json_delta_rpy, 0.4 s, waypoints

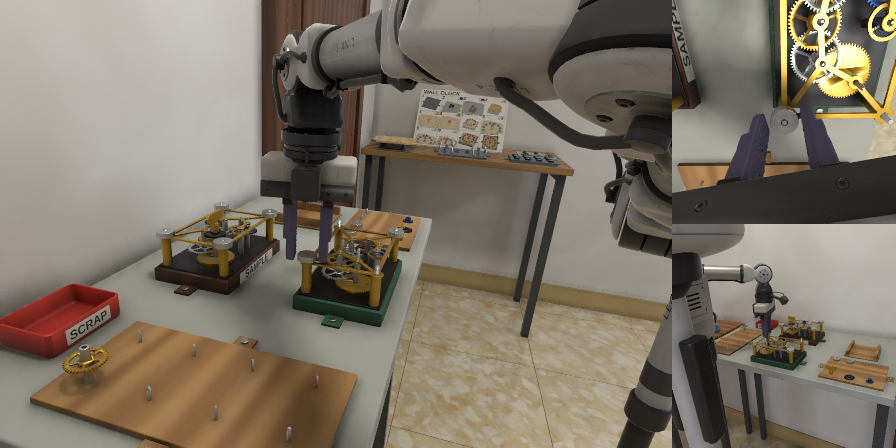R 638 41 83, 0 0 -100, -98 -21 0, 30. Base. Camera 470 513 294, 25 -91 -33, -96 -29 6

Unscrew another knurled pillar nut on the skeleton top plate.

{"arm": {"position": {"x": -0.2, "y": -0.8, "z": 0.0}, "rotation": {"roll": 0.0, "pitch": -0.1, "yaw": -24.6}}, "base": {"forward": -0.1, "left": -0.1, "turn_left": 0.0}}
